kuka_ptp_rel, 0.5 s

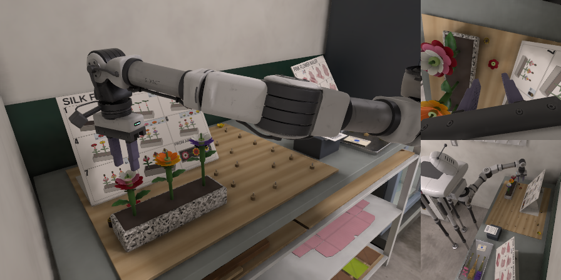R joints -79 103 90 55 79 98 89, 656 510 144, -1 0 -100, 91 41 -1, 43. Torso joints 616. Base. Camera 73 671 443, 75 -52 -40, -58 -81 -4

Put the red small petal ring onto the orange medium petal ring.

PTP_REL {A1 -0.58, A2 -5.00, A3 3.21, A4 3.19, A5 2.24, A6 -6.08, A7 -16.41}
